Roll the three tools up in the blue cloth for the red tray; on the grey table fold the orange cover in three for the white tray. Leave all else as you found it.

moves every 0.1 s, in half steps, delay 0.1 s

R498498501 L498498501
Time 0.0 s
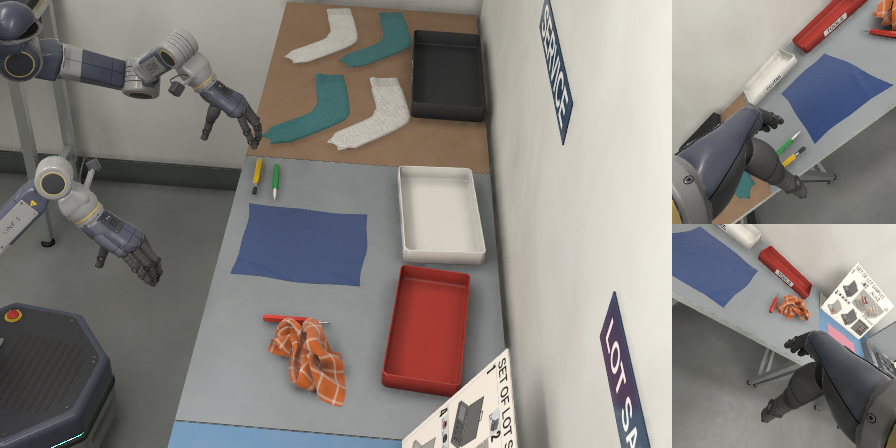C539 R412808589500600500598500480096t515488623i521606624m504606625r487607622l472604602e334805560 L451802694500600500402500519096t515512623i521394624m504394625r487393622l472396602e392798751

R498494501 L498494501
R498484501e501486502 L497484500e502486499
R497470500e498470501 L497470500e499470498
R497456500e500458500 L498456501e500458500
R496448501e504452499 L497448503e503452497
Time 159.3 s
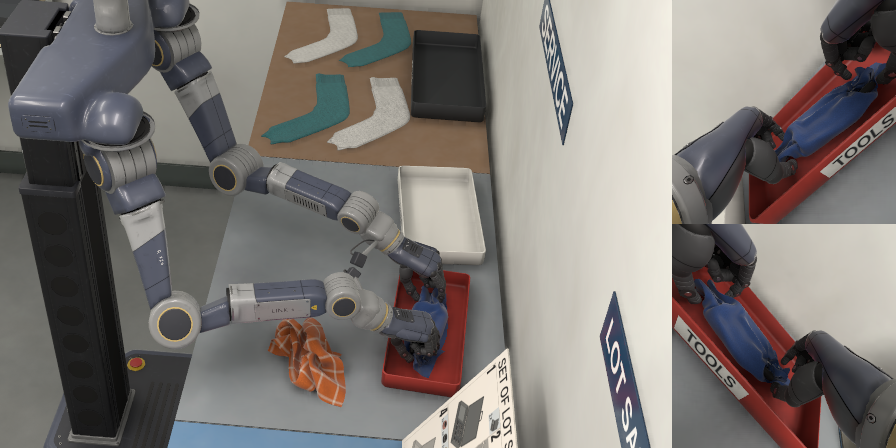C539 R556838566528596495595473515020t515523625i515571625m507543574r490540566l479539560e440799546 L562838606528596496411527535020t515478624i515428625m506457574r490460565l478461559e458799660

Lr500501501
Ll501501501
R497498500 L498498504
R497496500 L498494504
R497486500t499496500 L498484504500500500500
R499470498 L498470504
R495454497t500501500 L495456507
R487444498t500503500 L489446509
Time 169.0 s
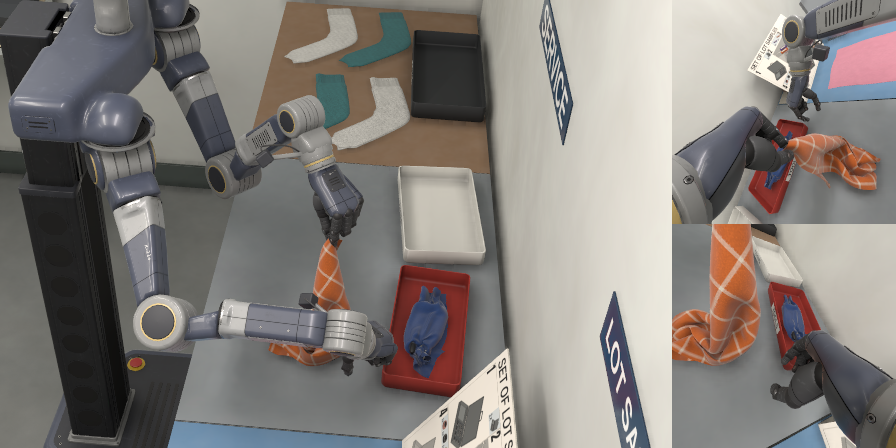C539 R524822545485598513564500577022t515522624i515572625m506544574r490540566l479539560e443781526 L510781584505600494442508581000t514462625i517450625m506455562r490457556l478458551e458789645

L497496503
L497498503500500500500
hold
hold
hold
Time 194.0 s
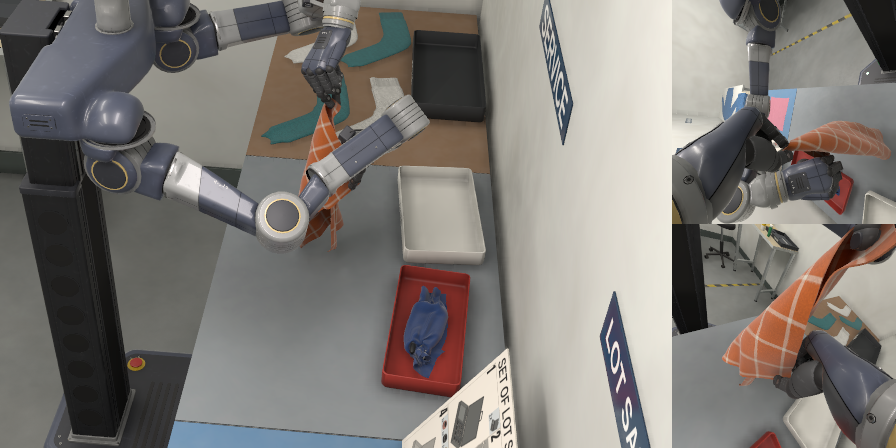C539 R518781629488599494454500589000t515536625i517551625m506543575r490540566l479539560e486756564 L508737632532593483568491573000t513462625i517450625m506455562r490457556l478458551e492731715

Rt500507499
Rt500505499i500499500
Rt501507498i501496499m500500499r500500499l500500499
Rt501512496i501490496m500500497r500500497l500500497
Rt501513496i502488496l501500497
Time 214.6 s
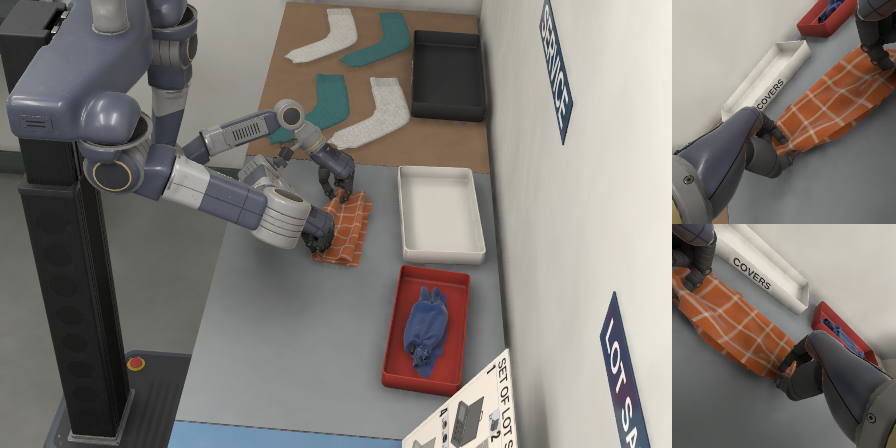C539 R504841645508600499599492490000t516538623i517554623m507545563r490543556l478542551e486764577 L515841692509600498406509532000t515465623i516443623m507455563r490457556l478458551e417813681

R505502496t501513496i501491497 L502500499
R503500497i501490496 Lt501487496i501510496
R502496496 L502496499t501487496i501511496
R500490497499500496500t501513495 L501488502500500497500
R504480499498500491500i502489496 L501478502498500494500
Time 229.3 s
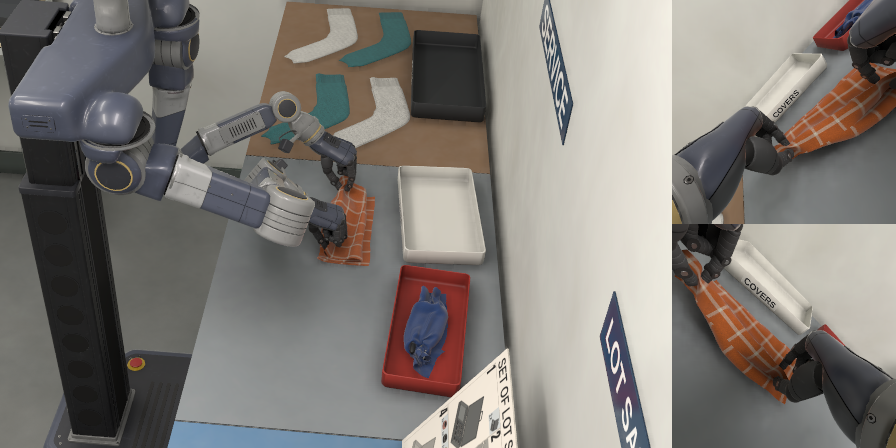C539 R512838647517598498598483507010t515529624i515564625m506543573r490540564l479539558e487761574 L517832692518598498405518526000t516460623i516444624m507455563r490457556l478458551e416813679

R497494500499498498500 L497494500
R496490501t500495500i500506500l500500501 L496490498
R494484502500496497500t500486500i500514500 L495486497499500498500
R491480502500494497500t500484500i500516500e504484499 L495484497500500497500
R492478499497494497500 L495482497500500497500
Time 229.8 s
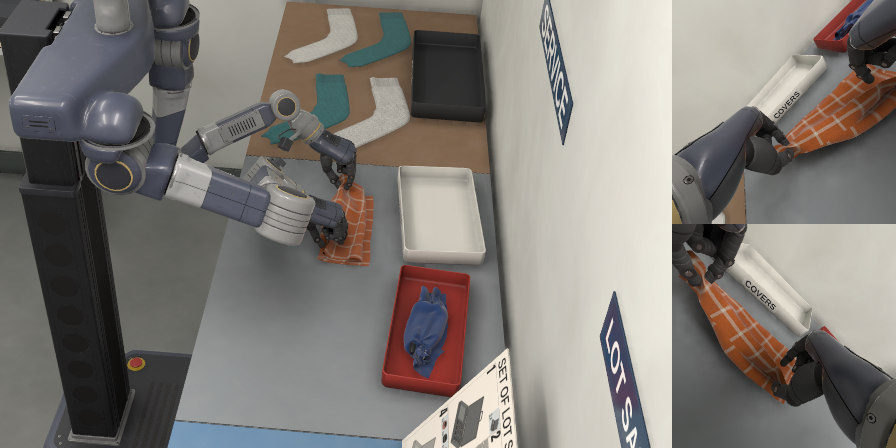C539 R511835648519598498598481510024t515520624i515574626m506543574r490540566l479539559e488759574 L517830692519598498405518526000t516460623i516444624m507455563r490457556l478458551e416813679

R491480502497494497500 L495480497499502496500
R493482504499494496500 L495478497
R493484504500492497500 L493476495500500497500
R493488504499492498500 L493476495500500497500
R493490504497494497500 L495476494500500497500
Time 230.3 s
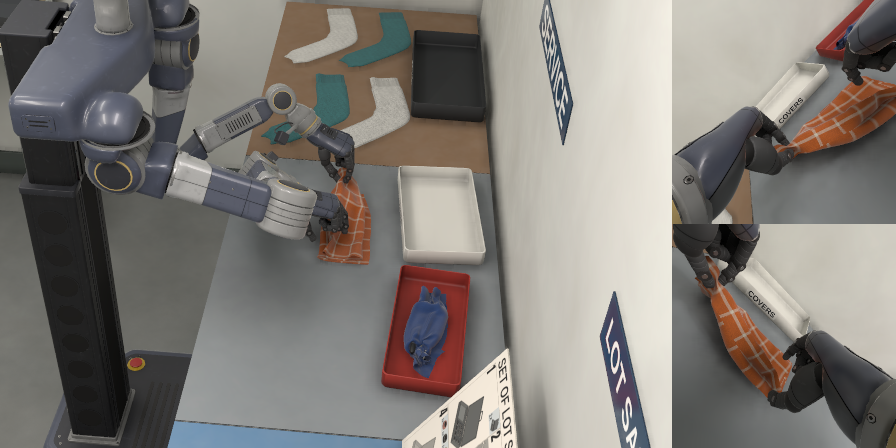C539 R509831648522598498596479517037t515511624i515582626m506543574r490540566l479539559e488756574 L516824691522598498406521527000t516460623i516444624m507455563r490457556l478458551e416813679

R493490504499494496500 L495476494500500497500
R493492504500494497500 L493478495
R494494502500496497500 L495482497499500498500
L497490497499500498500
hold
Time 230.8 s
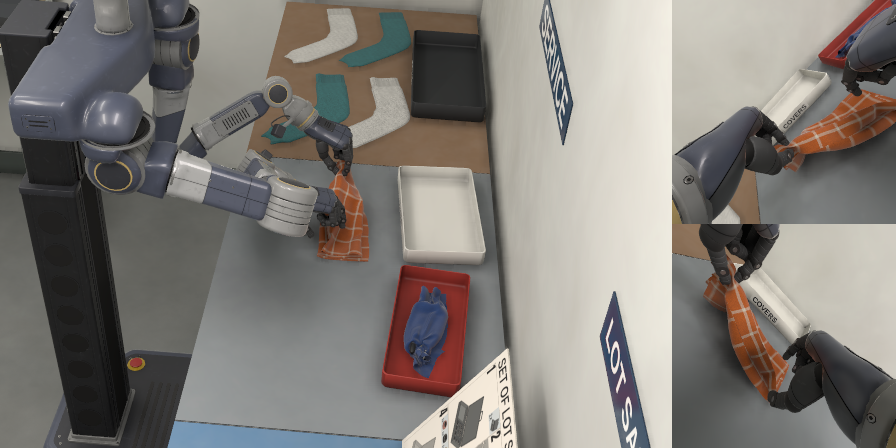C539 R508829650524597498595476521037t515511624i515582626m506543574r490540566l479539559e489756574 L515819690523597497406523527000t516460623i516444624m507455563r490457556l478458551e416813680

L497498500
hold
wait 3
R498502510502506490500t500496500i500504500
R496506519504514483500t500492500i500508500e496524545
R492508522504518481500e494528555
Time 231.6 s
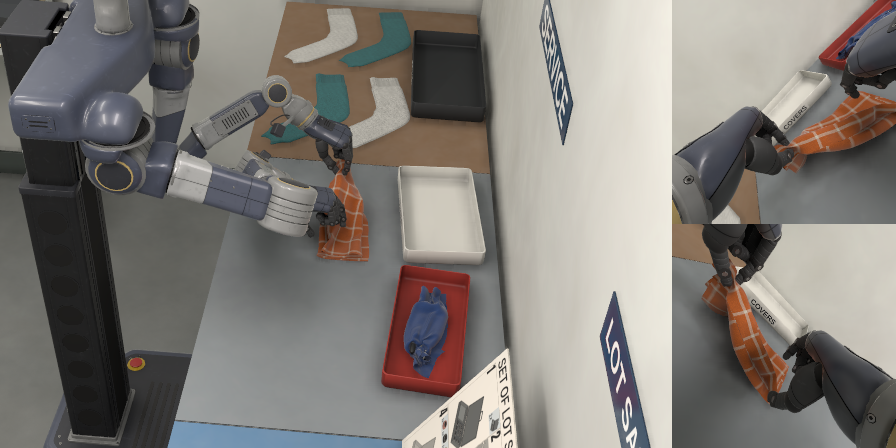C539 R508829652530595499594470516042t515508624i515586626m506543574r490540566l479539559e488758579 L515819690523597497407523527000t516460623i516444624m507455563r490457556l478458551e416813680

R495506522506518479500
R496508519506518479500
R497508518504516481500
R500512518503512485500
R504514515502508490500
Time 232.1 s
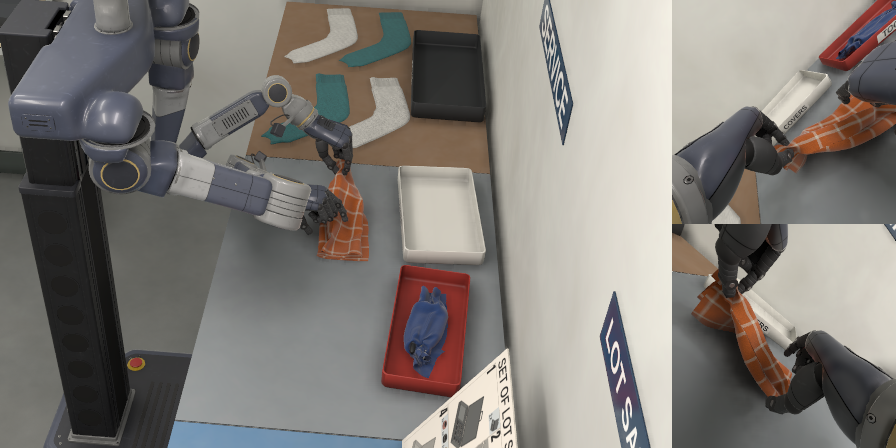C539 R508832657546589497589454500049t515503624i515590626m506543574r490540566l479539559e485767592 L515819690523597497406523527000t516460623i516444624m507455563r490457556l478458551e416813680

R506516508502504496500
R511514504500502497500t500506500i500497500
R513510500i500496500
R513506497i500496500
R513504494t500503500e503494495
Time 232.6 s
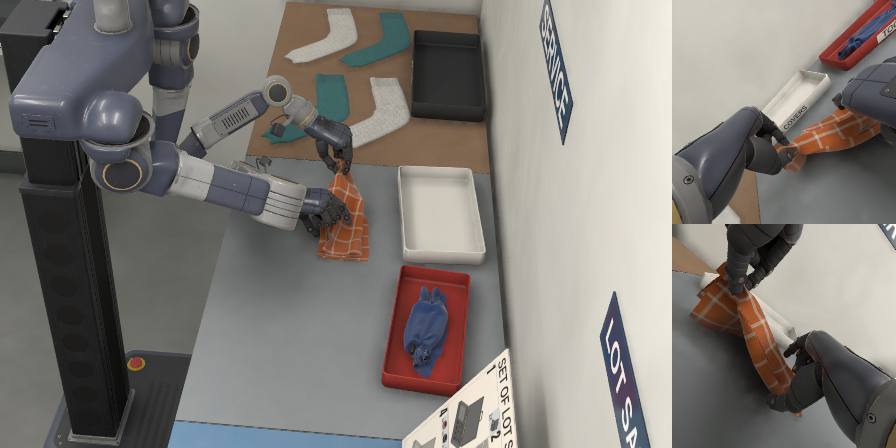C539 R512835659548587496587452498042t515509624i515586626m506543574r490540566l479539559e483769594 L515819690523597497407523527000t516460623i516444624m507455563r490457556l478458551e416813680

R512502492t500507500i500494500m500500499r500500499l500500499e505492496
R509500495t500503500i500498500m500501500r500500501l500500501
R505500496t500499500m500500501r500500501
Rm500500501r500500501l500500501
R500498497i500501500
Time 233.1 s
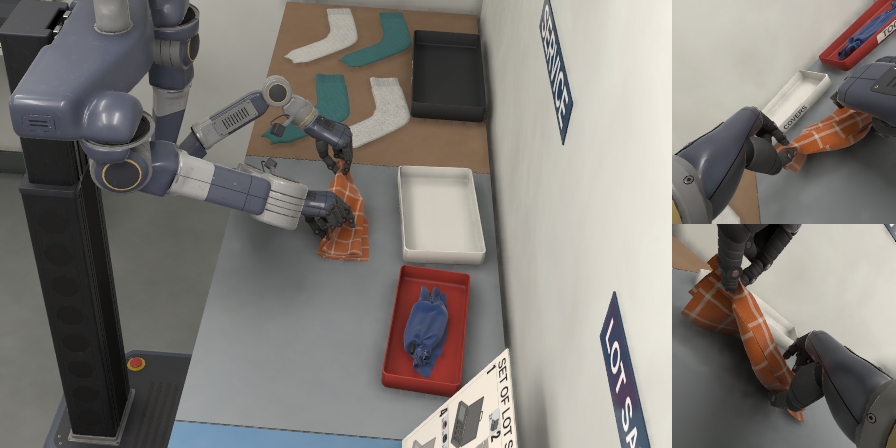C539 R514836658548587496588452498038t515511624i515584626m506544575r490540567l479539560e484768593 L515819690523597497406523527000t516460623i516444624m507455563r490457556l478458551e416813680

R499498498
hold
Rt500505500i500496500
R499502498t500506500
R500504497i500495500
R500504494t500504500i500495500
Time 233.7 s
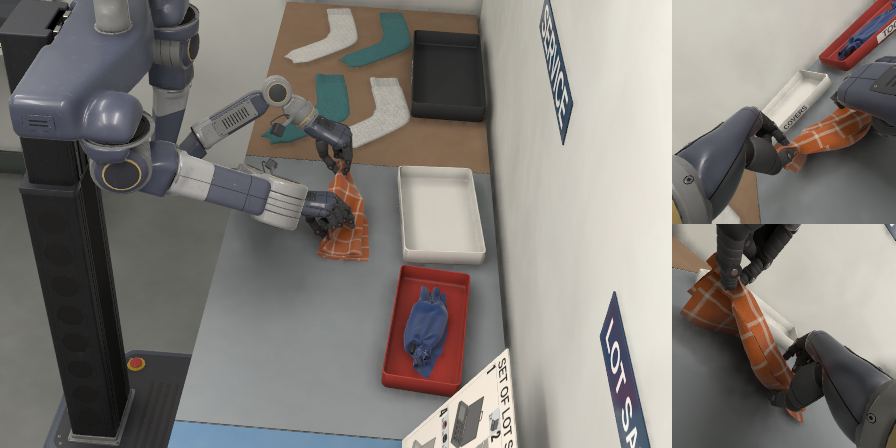C539 R515836657548587496587452498033t515515624i515580626m506544575r490540567l479539560e484768593 L515819690523597497407523527000t516460623i516444624m507455563r490457556l478458551e416813680

R500504494503500500500t500502500i500497500m500500499r500500499l500500499
R499504496t501506500i501493499m500500498r500500498l500500498
R499502496t500505500i500495500m500500499r500500499l501500500
R498502494t500510500i500489500m500500501
R498502494t500501500i500498500m500500501l500500501
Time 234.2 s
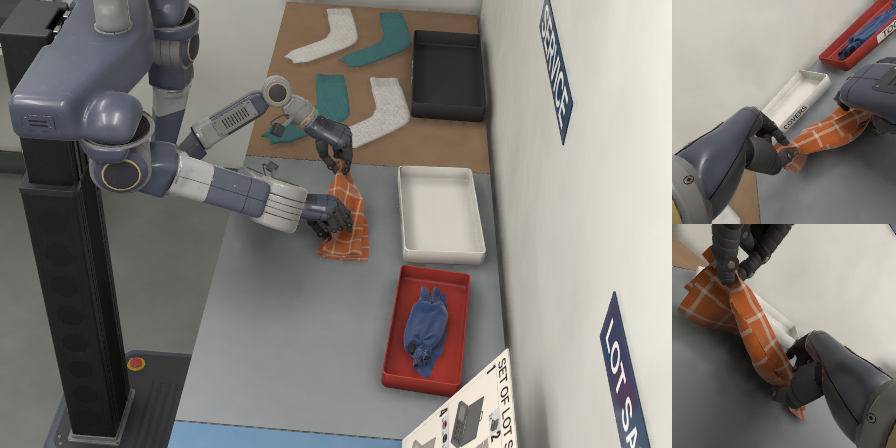C539 R515837656548588497588452498021t515521624i515572625m506543573r490540565l479539559e484769592 L515819690523597497407523527000t516460623i516444624m507455563r490457556l478458551e416813680

R499500493t500506499i500493499m500500499r500500499l500500499
R498500491t500503500i500497500m500500501r500500501l499500500
R496500493t500503500l501500500
R496500493t500502501m500500501r500500501l500500501
R496500493t500501500i500498499
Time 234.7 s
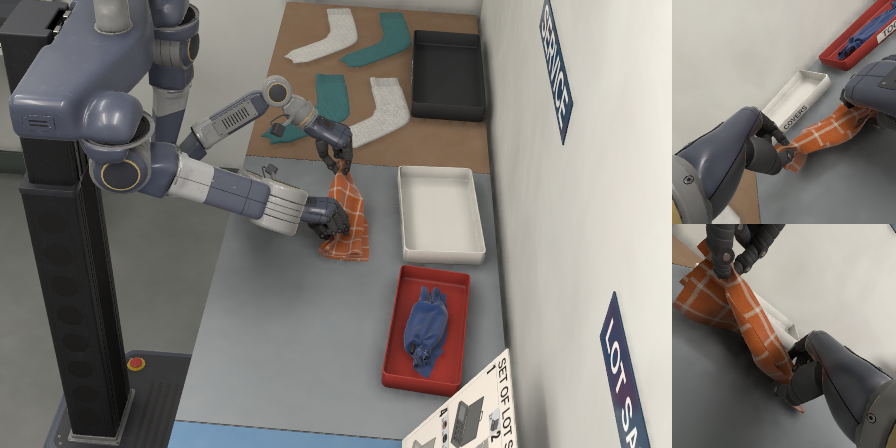C539 R515838655548588497588452498014t515526624i516566626m506543575r490540566l479539560e484769590 L515819690523597497407523527000t516460623i516444624m507455563r490457556l478458551e416813680

R495500494t500506499i500492498m500500497r500500498l500500498
R496500495t500505500i500496500m500501500r499500500l501500500
R497500497m500500501r500500501
R496500498i500499501r500500501l500500501
R495500497t499503500i500496500
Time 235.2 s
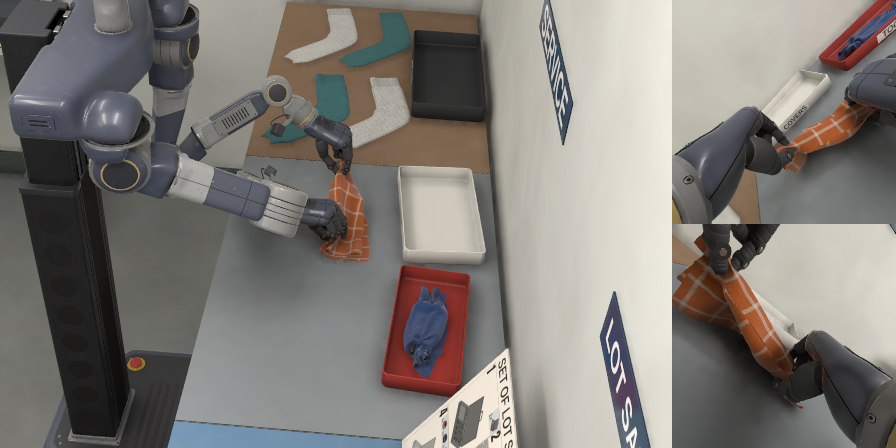C539 R514838654548588497588452498006t516532624i516562625m506543574r490540566l479539560e484769590 L515819690523597497406523527000t516460623i516444624m507455563r490457556l478458551e416813680

R495498497t499504500
Rt500505500i501495500
R496498498t500504500i500496500
Rt500505500i500496500
R495500497t500505500i501495500
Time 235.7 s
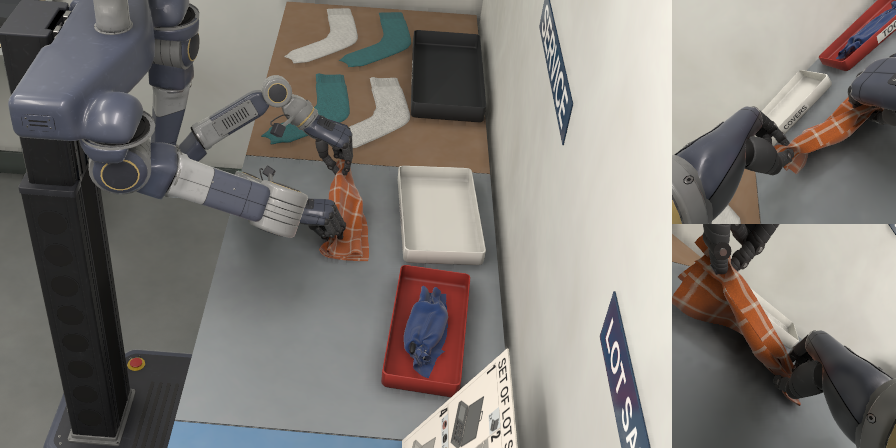C539 R513838653548588497588452498000t515537624i516556626m506543575r490540566l479539560e484769589 L515819690523597497406523527000t516460623i516444624m507455563r490457556l478458551e416813680

Rt500505500i501495500
Rt500506500i501494499
Rt500508499i501493498
R496498498t500507499i500496499
Rt500509497i501490497m500500499r500500499l500500499
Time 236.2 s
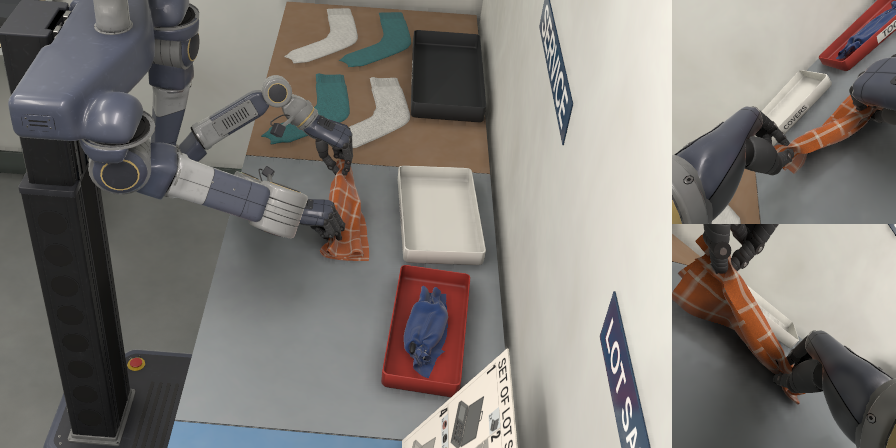C539 R513838653548588497588452498000t515539626i516555627m506543575r490540566l479539560e484770589 L515819690523597497407523527000t516460623i516444624m507455563r490457556l478458551e416813680

Rt501514495i502484495m500500497r500500497l501500497
Rt501517493i503481493
Rm500500497r500500497
Rm500500497r500500497l501500497
Rm500500497
